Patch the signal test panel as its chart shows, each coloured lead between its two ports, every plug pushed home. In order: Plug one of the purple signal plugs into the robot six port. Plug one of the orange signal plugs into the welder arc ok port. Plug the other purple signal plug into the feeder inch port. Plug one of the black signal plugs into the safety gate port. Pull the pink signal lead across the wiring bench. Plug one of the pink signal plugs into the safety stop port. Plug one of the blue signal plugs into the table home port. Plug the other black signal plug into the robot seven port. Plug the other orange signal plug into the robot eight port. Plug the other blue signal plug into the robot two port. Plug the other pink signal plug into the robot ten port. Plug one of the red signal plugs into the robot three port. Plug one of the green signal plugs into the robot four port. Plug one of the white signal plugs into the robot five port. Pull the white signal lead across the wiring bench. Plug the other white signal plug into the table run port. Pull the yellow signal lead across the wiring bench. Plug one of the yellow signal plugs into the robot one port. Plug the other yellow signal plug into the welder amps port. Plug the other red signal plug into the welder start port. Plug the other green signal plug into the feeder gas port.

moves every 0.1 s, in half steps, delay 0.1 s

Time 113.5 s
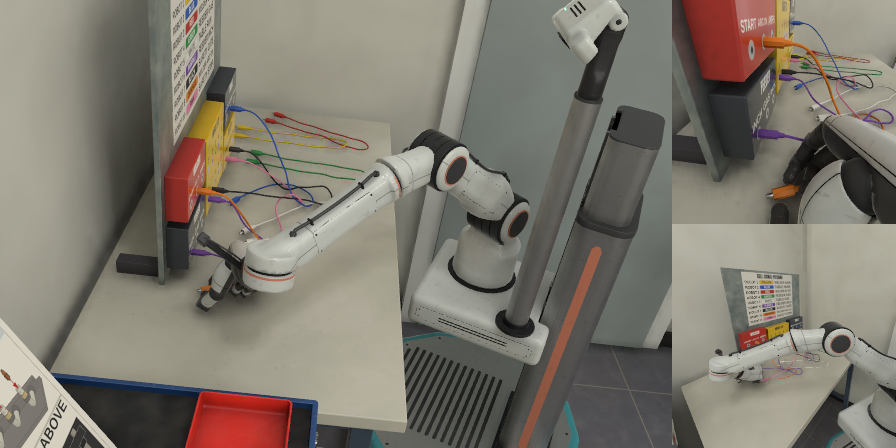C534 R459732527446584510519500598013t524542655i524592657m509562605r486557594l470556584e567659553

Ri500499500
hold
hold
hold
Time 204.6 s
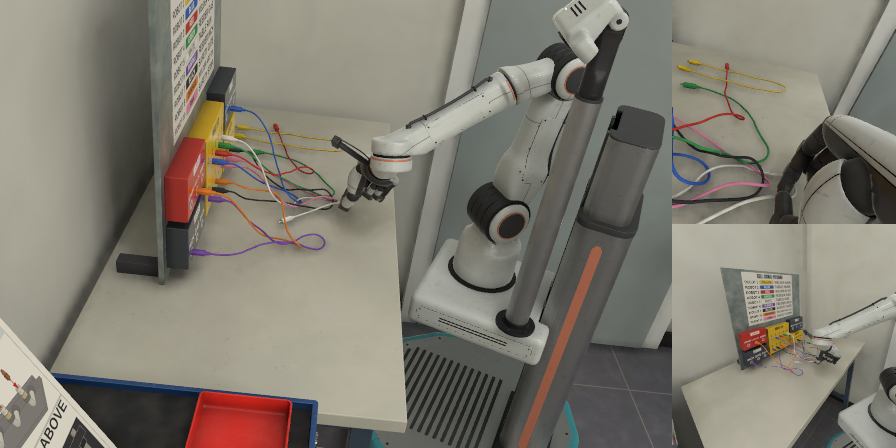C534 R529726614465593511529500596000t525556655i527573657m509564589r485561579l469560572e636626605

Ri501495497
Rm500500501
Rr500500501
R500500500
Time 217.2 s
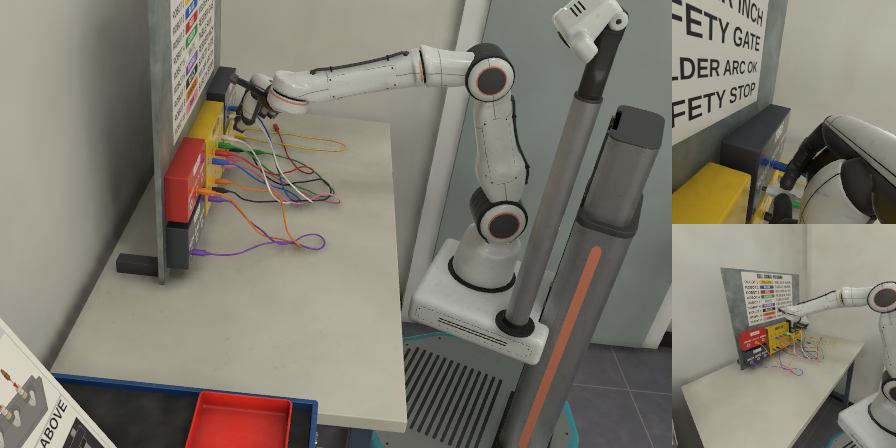C534 R460691644454584528507472596000t525552654i526580656m509564588r486561579l469560572e593629598

Rt504522488i504480488
R497498501t504523487i504479487
R496498500
R494498499
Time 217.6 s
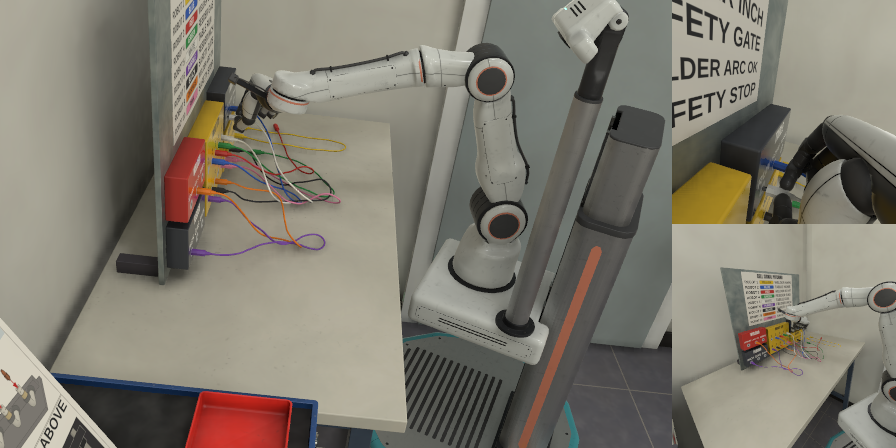C534 R460691644454584528507472596000t525553654i526580656m509564589r486561579l469560572e593629598

R492498498i503478487
R490498497
R487500498
R486500497
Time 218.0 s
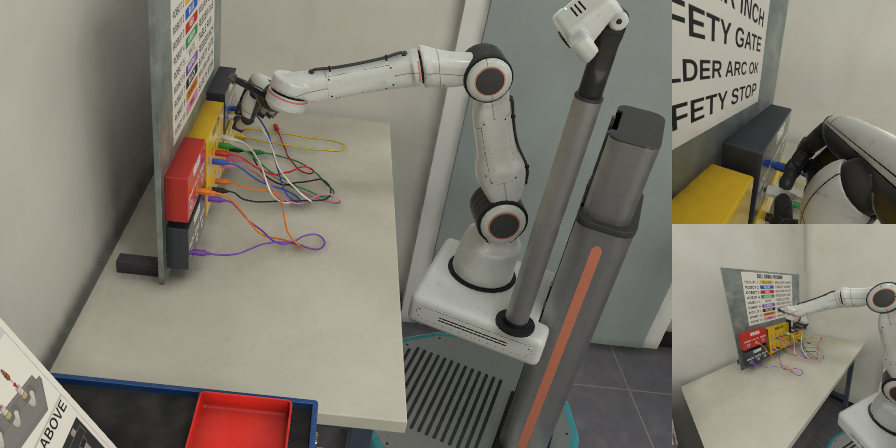C534 R459691644454584528507472596000t524553654i527580657m509564589r486561579l469560572e592629598

R483500498
R485500499
R483498498t504523488i504478486
hold
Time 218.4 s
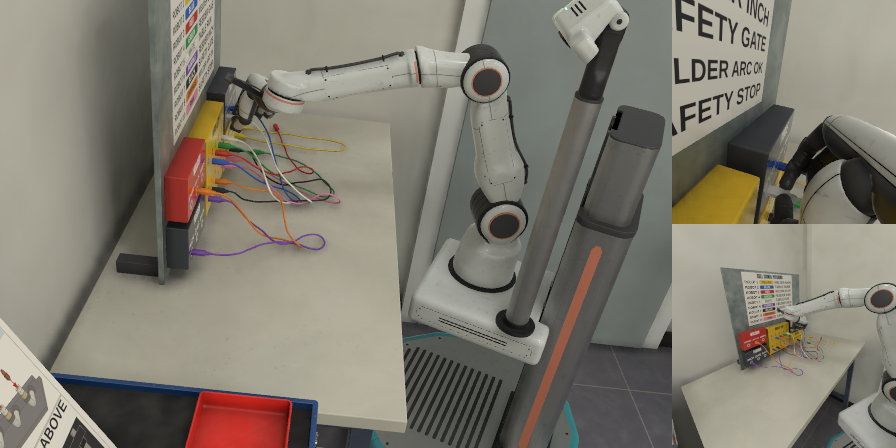C534 R458692644454584528507473596000t524553654i526580657m509564589r486561579l469560572e590630598

hold
hold
R492498498t503512495i502488494
R496498498t501500500i500499500
R499498497t500499500i500501500
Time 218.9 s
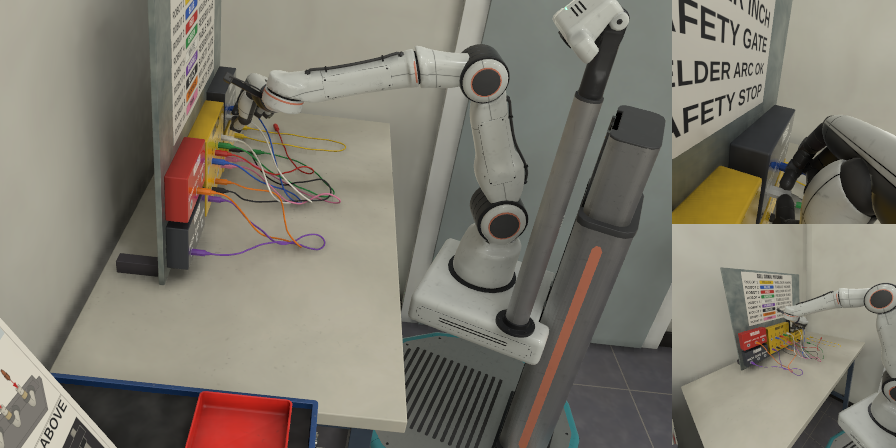C534 R457691644454584528507472596000t521553654i526580657m509564589r486561579l469560572e590630598

R501500498t500498500i500502500
Rt500497500
R507498499t500497500i500502500
R521490497t501495500i499506499m500498506r500497504l501498505
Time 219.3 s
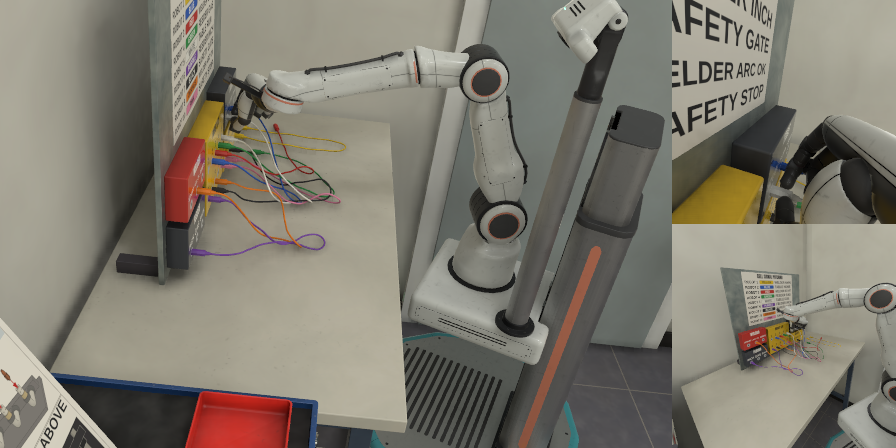C534 R457691644454584528507472596002t521550654i526583657m509564589r486561579l469560572e590630598

R538480499t502496500i499506499m500499508r500496505l500498504
R553470515i499503500m500500508r500497509l501497508
R559470538496502500500t502499501m500500508r500500506l500499505
R554480567493502501500i500499500m500499507r500500504l500500504
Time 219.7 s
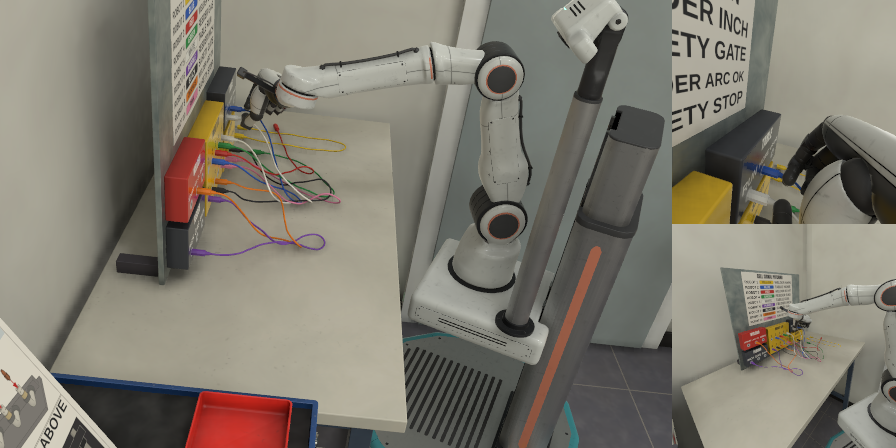C534 R466687646454584528507472596008t523546654i525589657m509563598r486557587l469556579e598627599

R546490592491504500500m500499505r500500503l501500502
R540494600491504500500m500500503r500500503l501500502
R538492599493504501500r500500503l501500502
R543492599493504501500r500500503l500500502
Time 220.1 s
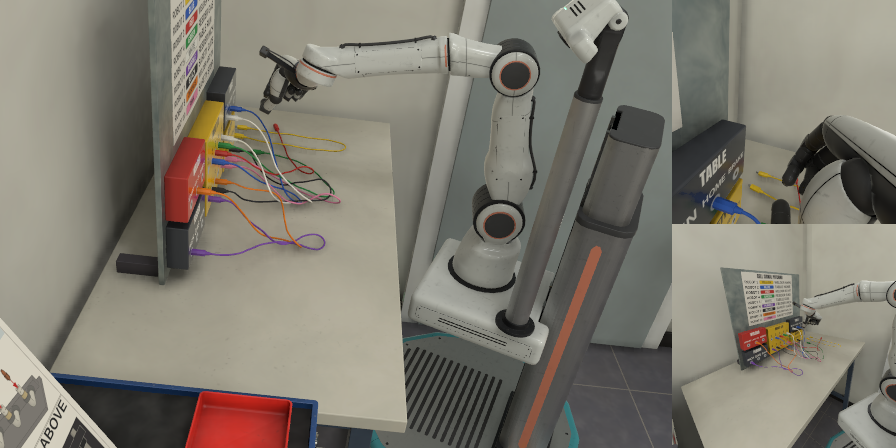C534 R476685665454586522509479597008t524546655i525588657m509562605r486558592l469556582e607626601

R545496600492504503500
R543500599494506504500l501499501
R544506597495506502500l501499501
R544522597493506501500
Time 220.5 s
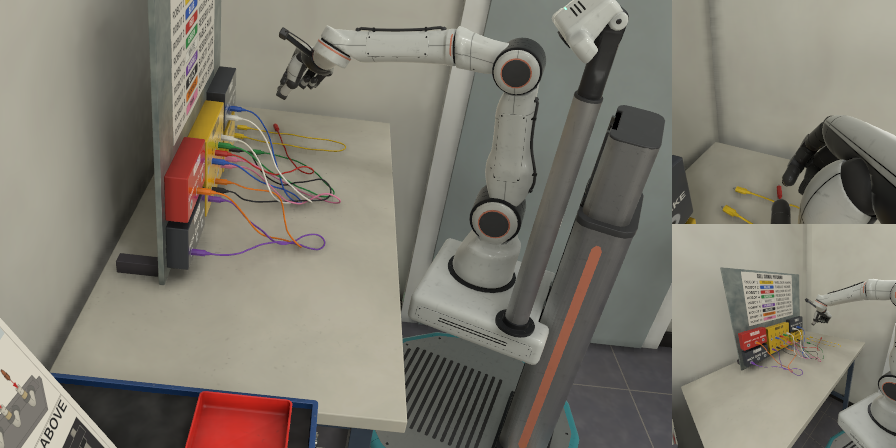C534 R485685686453586518512486598008t524546655i525588657m509562605r486557594l470556584e611625603

R542538592492506503500
R534558577492504503500
R528578561492504503500
R519592543492506503500
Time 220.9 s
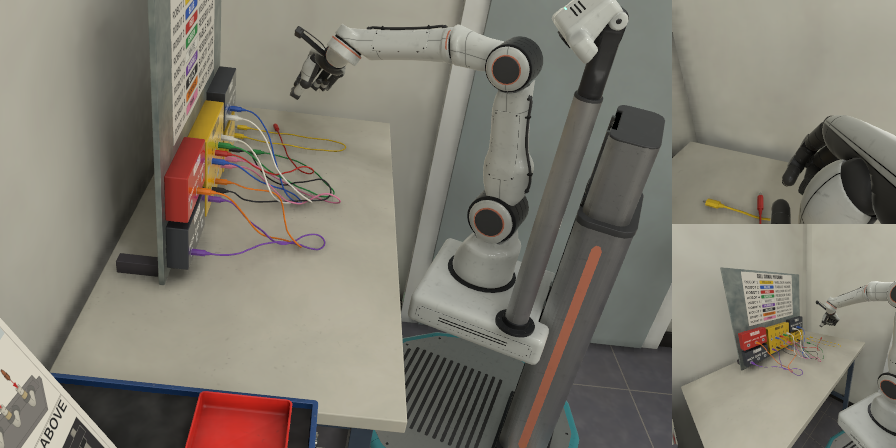C534 R493696704452587513514493599008t524546655i525588657m509562605r486557594l470555585e609626606

R515600529493506501500
R506596521496504500500
R500588513497504501500
R494568508
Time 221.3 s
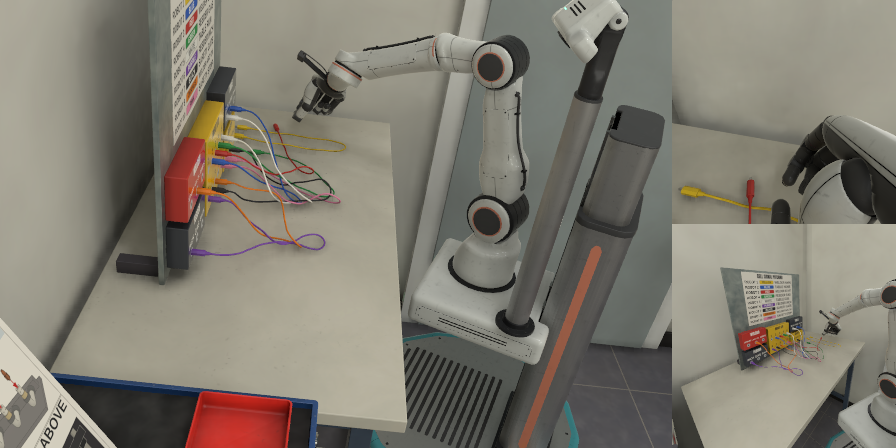C534 R495717710451587509517499599008t524546655i525588657m509562605r486557594l470555585e603627612

R492546503500502500500
R496524500
R499508497500500500500
R501498498
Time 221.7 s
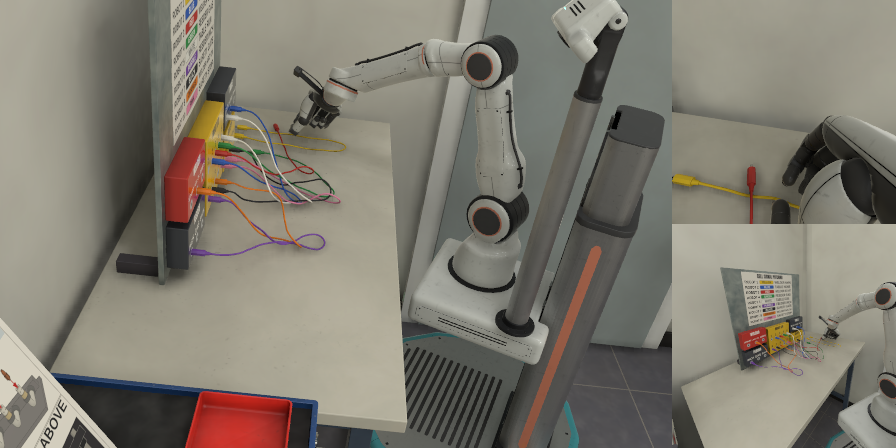C534 R494726711451587509518500598008t524546655i525588657m509562605r486557594l470555585e598629615

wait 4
R503496499
hold
hold
hold
R502500501
R501504503
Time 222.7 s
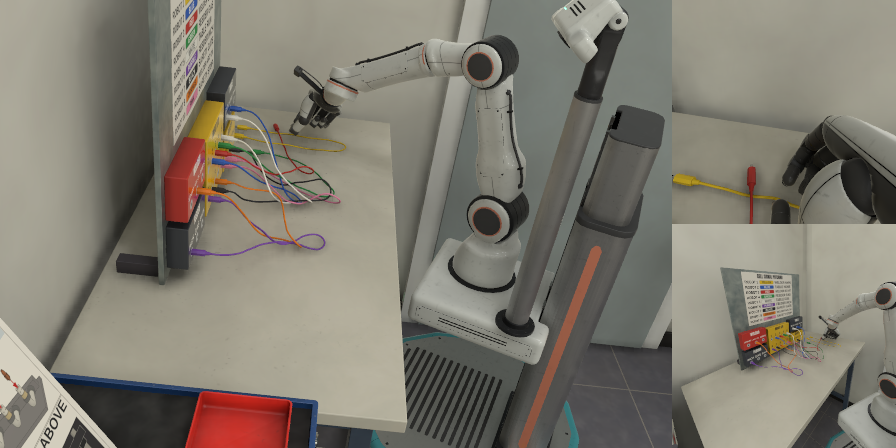C534 R494725711451587509518500598008t524546655i525588657m509562605r486557594l470555585e598629615

R500508504
R502508505
R502508505
R502508505
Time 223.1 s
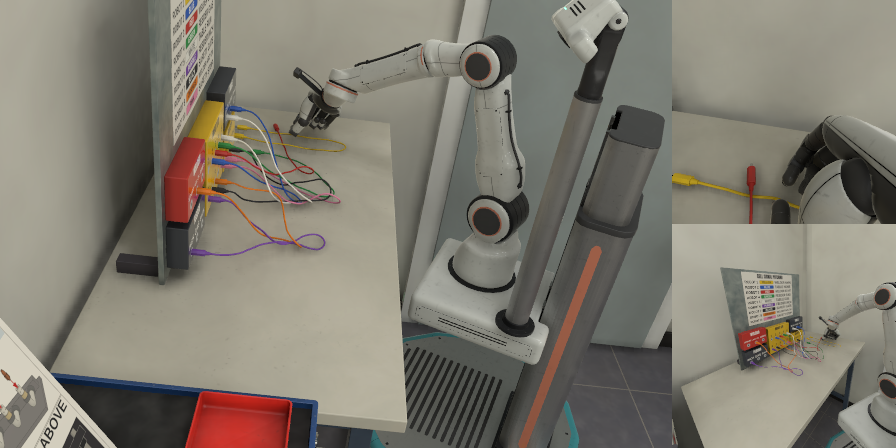C534 R494727712451587509518500598008t524546655i525588657m509562605r486557594l470555585e597629616

R500508504499502502500
R501506503
R499506502
R499508502
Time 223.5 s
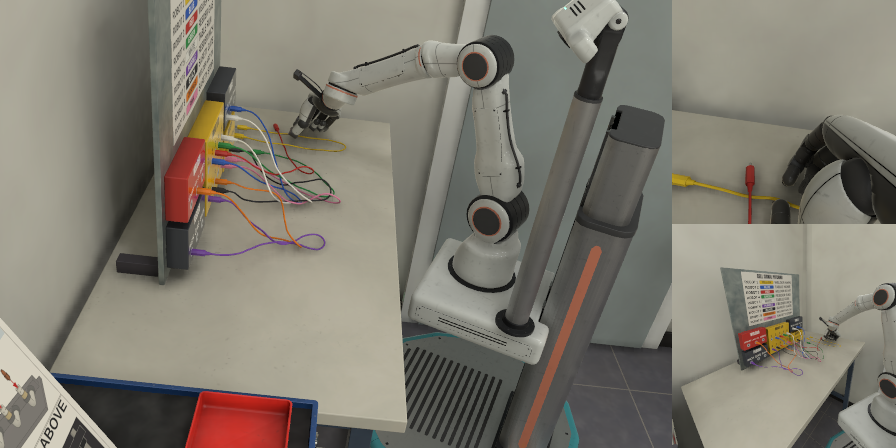C534 R494729713451587509518500598008t524546655i525588657m509562605r486557594l470555585e596630617

R499508502
R500508500
R501508498
R501506498
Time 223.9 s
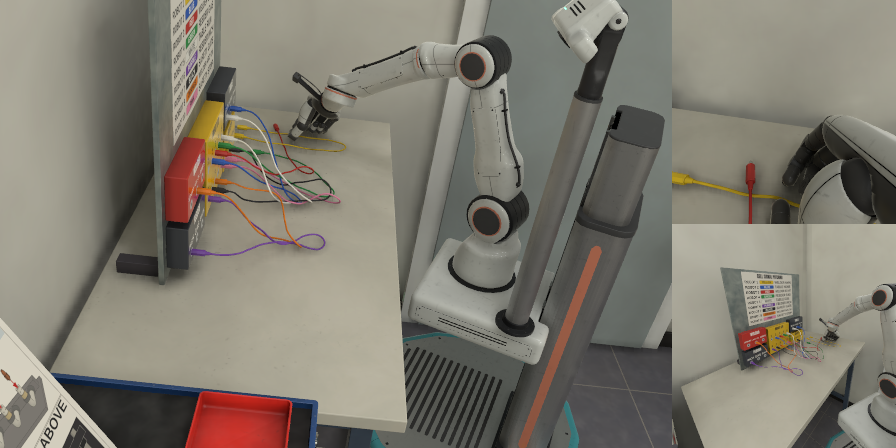C534 R493731714451587509518500598008t524546655i525588657m509562605r486557594l470555585e595630618

R500504500
R500504500
R501504498
R503506499
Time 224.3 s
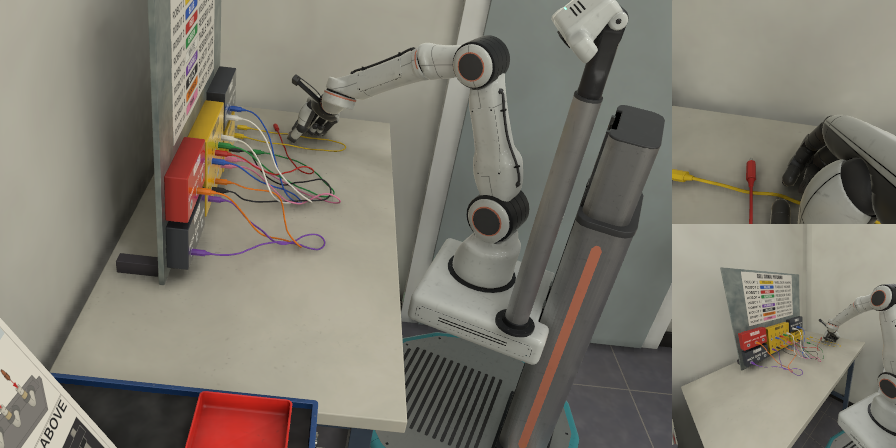C534 R493733714451587509518500598008t525546655i525588656m509562605r486557594l470555585e594631619

R502498501
hold
hold
R501498498
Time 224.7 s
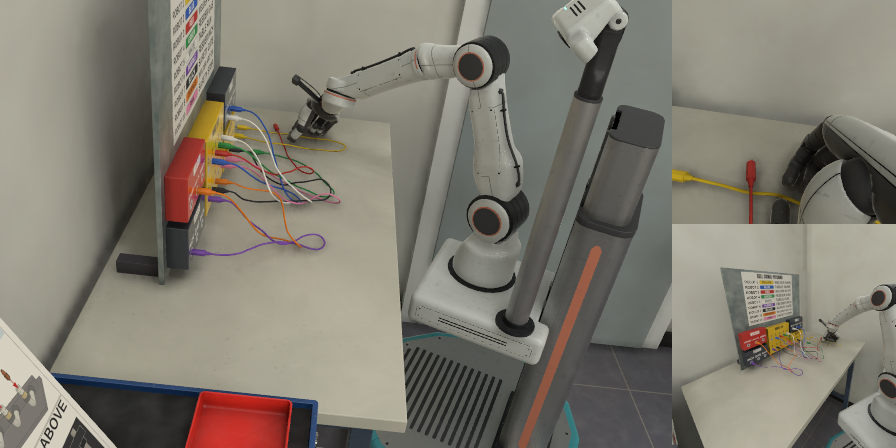C534 R493733714451587509518500598008t525546655i525588656m509562605r486557594l470555585e594631619

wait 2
Rt499501500i500498500
Rt499504500i500495500
R503500499
Rt500504500i501495500
Rt500503500i501495500
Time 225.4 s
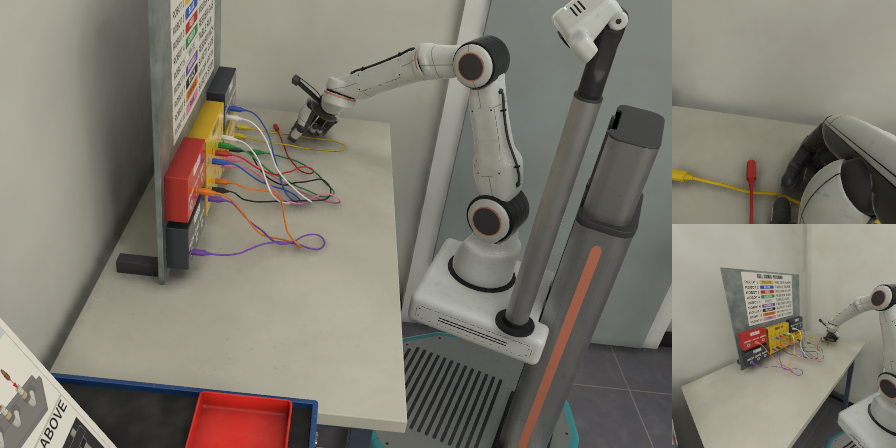C534 R493733713451587509518500598002t524549655i525584657m509562605r486557594l470555585e594631619

Ri501495500
Rt499503500i500495500
Rt499503500i500495500
Rt499504500i500495500
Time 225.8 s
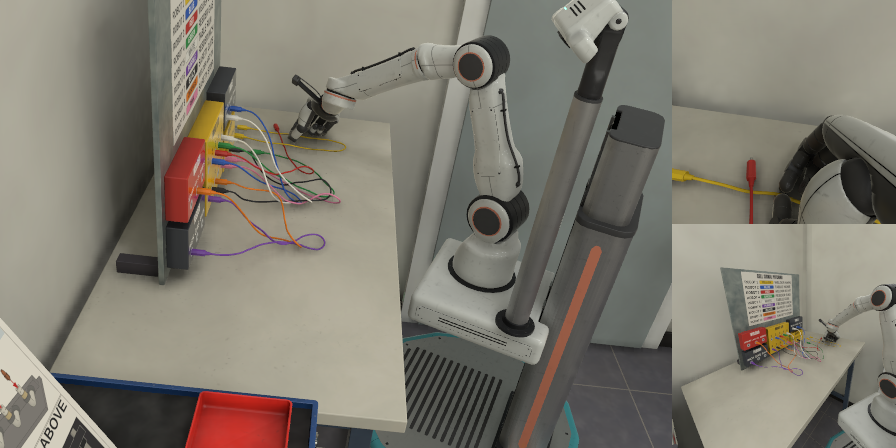C534 R493733714451587509519500598000t525553654i526578657m509562605r486557594l470555585e594631619

Rt500504500
Rt500504500i501495499
Rt500504500
Rt500504500
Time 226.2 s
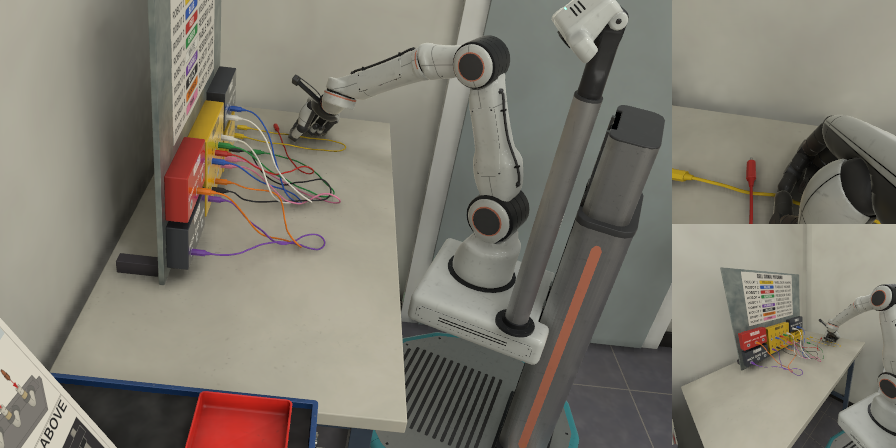C534 R493733714451587509519500598000t525556655i527574657m509562605r486557594l470555585e594631619

R500502500t499501499i500497498
Rt500506497i501493496m500500497r500500497l500501498
Rt501509495i502489494m500499495r500500496l501500496
Rt501511494i502488493r500500496l501501496
Rm500500495r500500496l501501496
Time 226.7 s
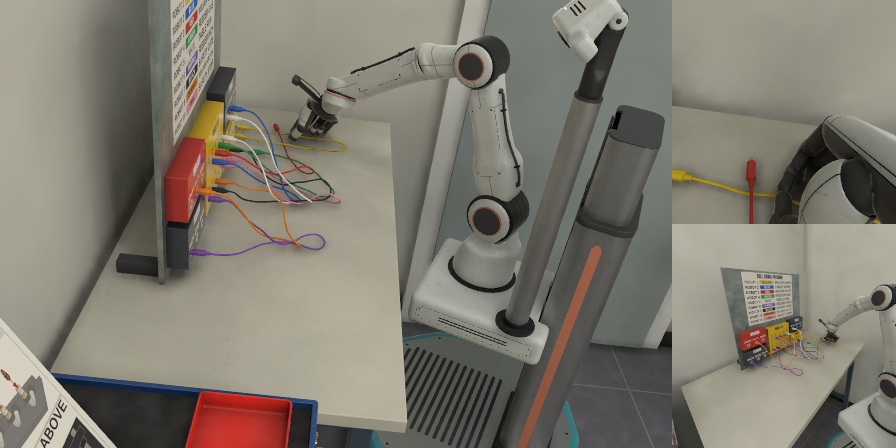C534 R493733714451587509519500598000t525556655i526574657m509562602r486557592l470556582e594631619

Rm500500495r500500496l501501496
R500488500m500500496r500501496
R498472499m500500496r500501496l500501497
R496450498t501510495i502490494m500500496r500501496l500500497
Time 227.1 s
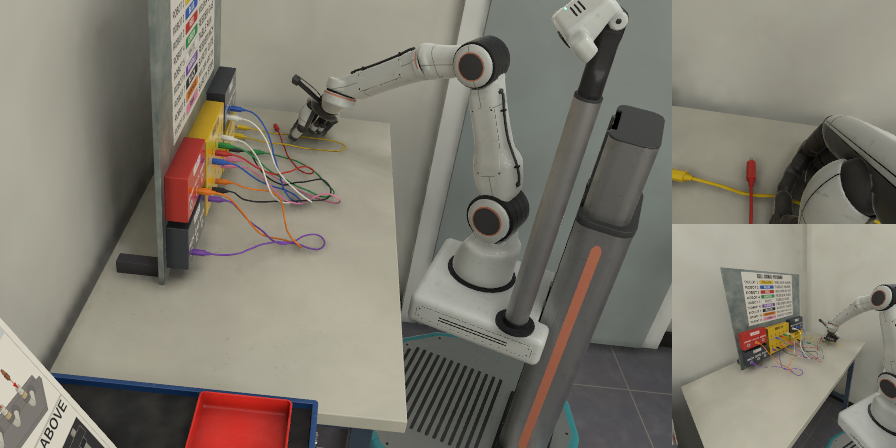C534 R493732714451587509519500598000t525556655i526573657m509561596r486557586l470557577e595631619

R496438500t500507497i501493496m500500496r499501496l500501497
R497434501t500506497i501494496m500501496r499501496l500501497
R497432501t500505497r499501497
R498432499500502500500t500506497m500502498r500502498l500501499
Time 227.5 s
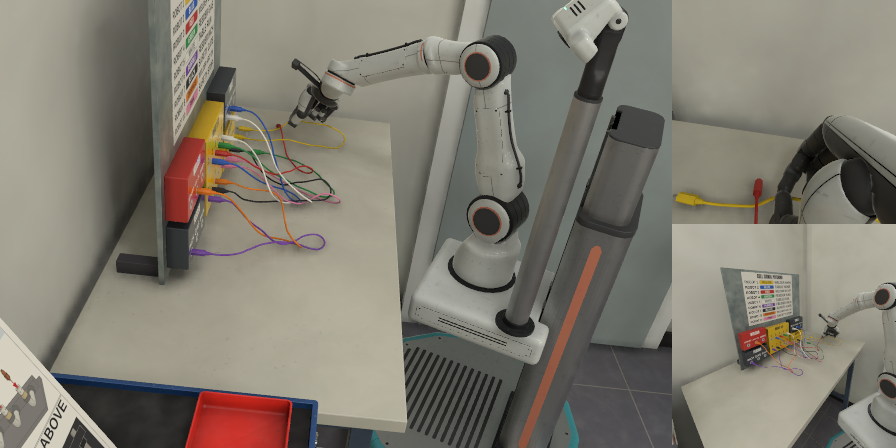C534 R492720714451586509519500598000t525556655i526574658m510562591r486559581l470558574e598629616

R502432501t500505497
R506432501500502500500t500506497r500502499
R511434501500504500500t501507497i502493496
R514432503500506500500t500506497i501494496
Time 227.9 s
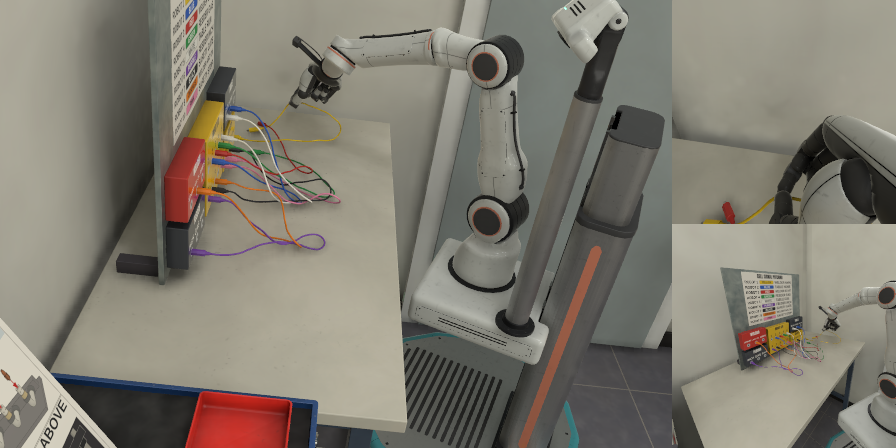C534 R492705714451587510520500598000t525556655i526574658m510564589r486560580l469559572e601628613

R516434503500506500500
R517446502500504500500t500507496i501493495
R515456501500504500500t500506497i501493496
R508476502i501494496
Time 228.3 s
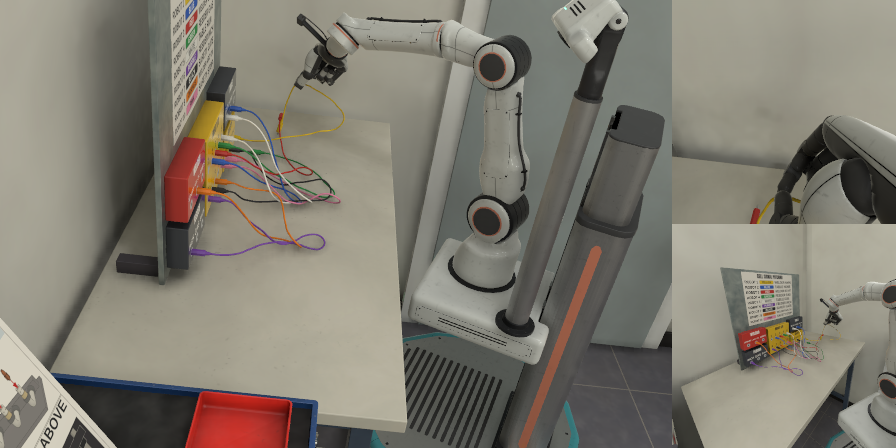C534 R495692714451586512524500597000t525556655i526574657m510564589r486561579l469559572e604627611

hold
hold
hold
hold
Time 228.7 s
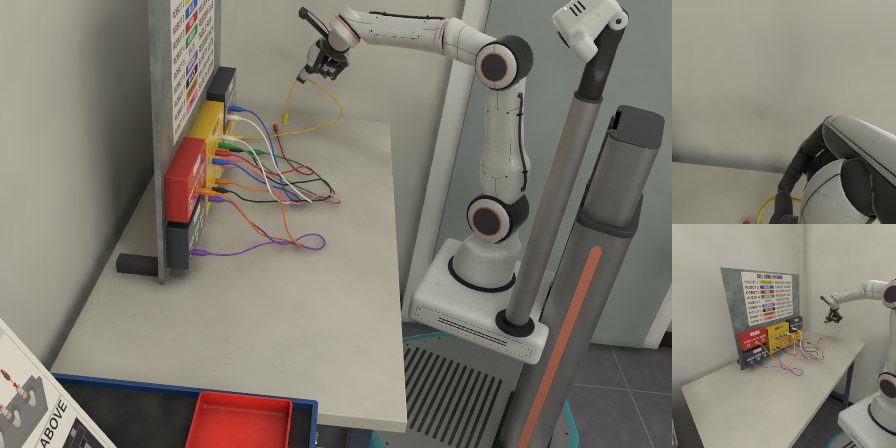C534 R496689715452587513526500597000t525556655i526574657m510564589r486561579l469559572e605627611

hold
hold
hold
hold
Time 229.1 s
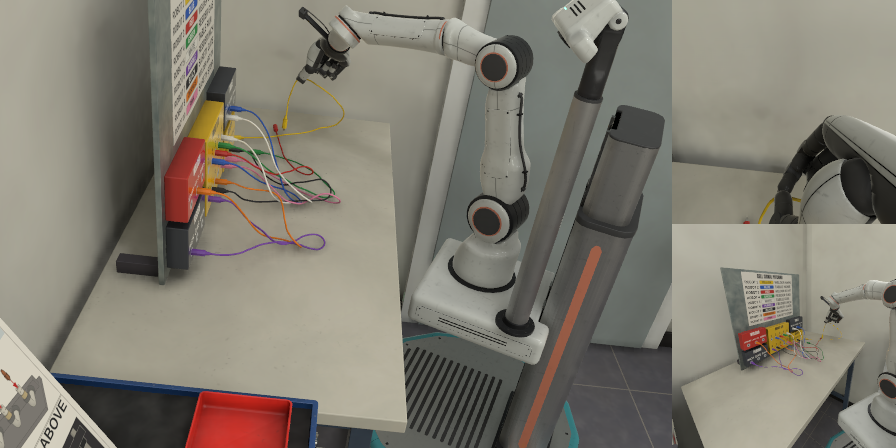C534 R496689715452587513525500597000t525556655i526574657m510564589r486561579l469559572e605627611

hold
hold
hold
hold
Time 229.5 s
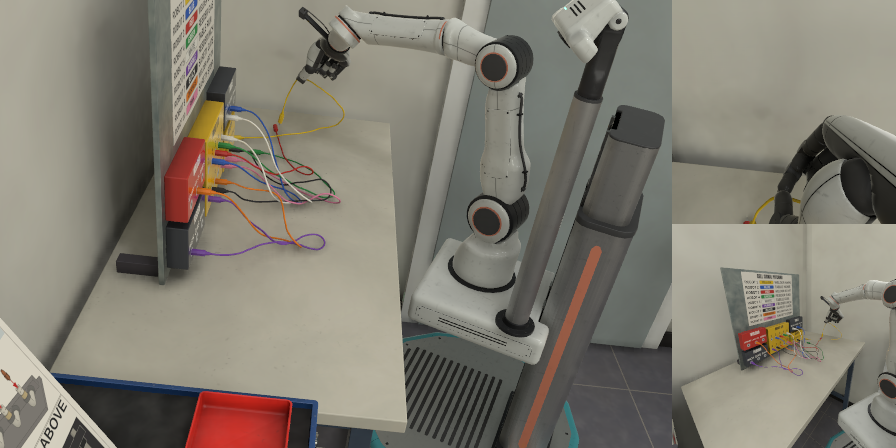C534 R496689715451587513525500597000t525556655i526574657m510564589r486561579l469559572e605627611

hold
hold
hold
hold
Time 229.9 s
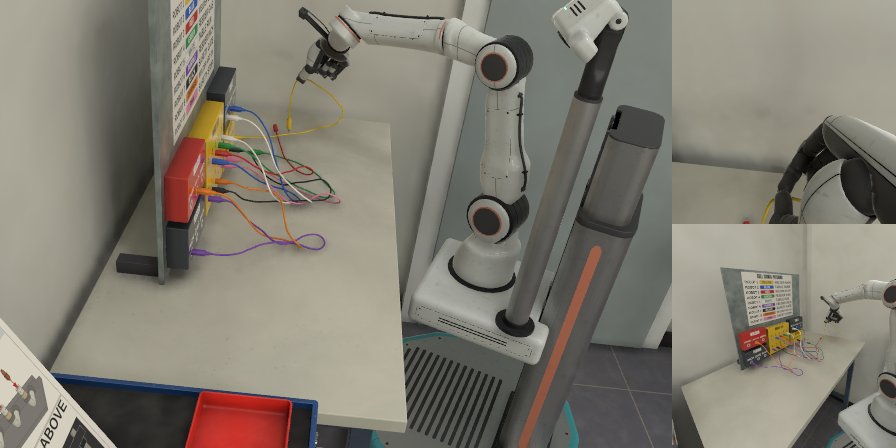C534 R496689715451587513525500597000t525556655i526574657m510564589r486561579l469559572e605627611

hold
hold
hold
hold
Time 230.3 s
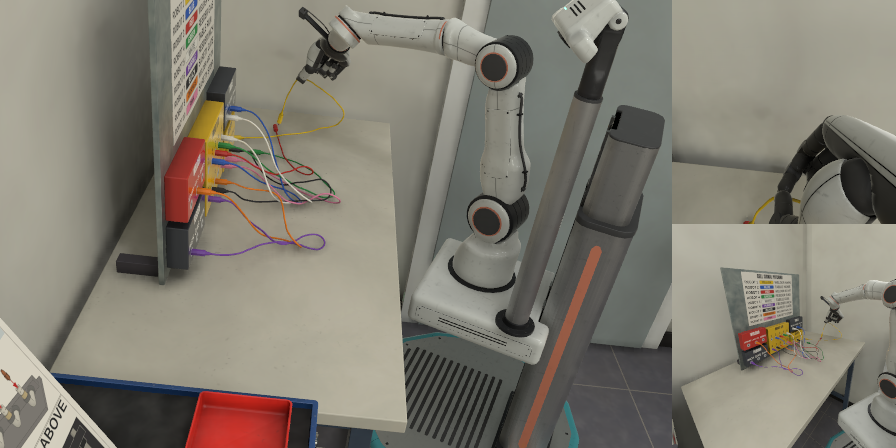C534 R496689715451587513525500597000t525556655i526574657m510564589r486561579l469559572e605627611

hold
hold
hold
hold
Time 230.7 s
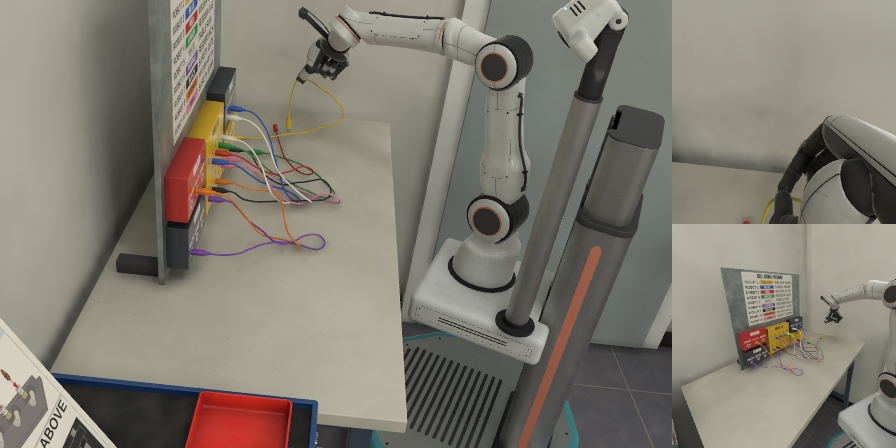C534 R496689715451587513525500597000t525556655i526574657m510564589r486561579l469559572e605627611

hold
hold
hold
hold
